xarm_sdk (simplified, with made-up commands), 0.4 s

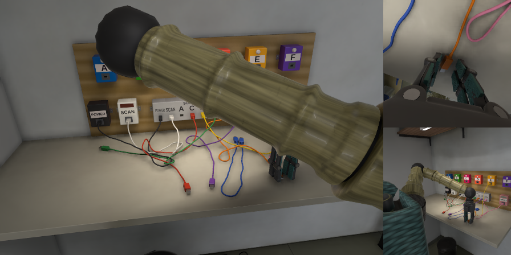R 162 -674 24, 2 7 -100, -94 -33 -5, 35. Base. Camera 386 39 527, 6 -89 -44, -100 -6 -3
arm.set_servo_cartesian([161.9, -674.0, 23.7, -177.4, 3.5, -70.6])
arm.set_gripper_position(265)
base.move(0.0, 0.0, 0.0)

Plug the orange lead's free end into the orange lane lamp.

arm.set_servo_cartesian([168.1, -696.4, 25.3, -170.4, 3.3, -78.4])
arm.set_gripper_position(264)
